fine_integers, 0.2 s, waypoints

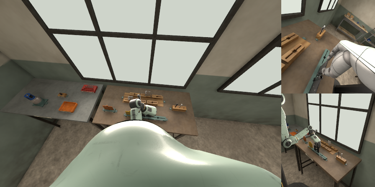R 419 -167 971, 10 -3 -99, -31 -95 0, 23, tips 20 27 149, 20 84 150, 8 54 76, -14 52 67. Base. Camera 100 -14 1795, 55 -11 -83, -19 -98 0
41883,-16652,97110,30856,-4975,1634,2282,2008,2676,14865,1997,8379,14996,823,5358,7600,-1352,5173,6702,0,0,0

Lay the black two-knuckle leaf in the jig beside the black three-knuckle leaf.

41887,-16642,96744,30857,-4978,1636,769,2030,3402,14704,2088,7659,14871,823,5359,7591,-1350,5177,6693,-21,0,4
